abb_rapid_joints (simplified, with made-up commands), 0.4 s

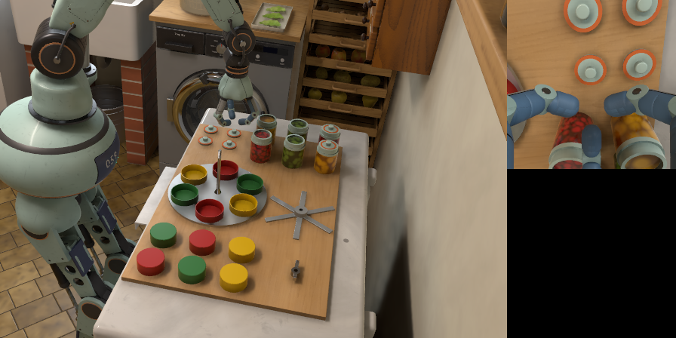R joints -21 25 119 -4 31 -30, 396 150 91, 1 0 -100, 59 81 0, 25, tips 0 -21 132, 18 10 132, -18 10 132. Torso joints 314. Base. Camera 632 -1138 885, -11 80 -59, 98 18 8
MoveAbsJ [-20.6,25.5,118.7,-3.7,31.1,-29.9], v10, fine, tool0;
g_MoveTo 25.4;
Set_thumb [0.0,-20.6,132.1];
Set_index [18.1,10.2,132.3];
Set_middle [-17.9,10.4,132.2];
Set_torso [314.0];
Set_base [0.0,0.0,0.0];

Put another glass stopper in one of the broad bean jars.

MoveAbsJ [-24.3,24.5,131.7,-6.1,19.6,-23.7], v300, fine, tool0;
g_MoveTo 25.3;
Set_index [18.2,10.0,132.4];
Set_middle [-17.8,10.4,132.3];
Set_base [0.1,0.1,0.0];
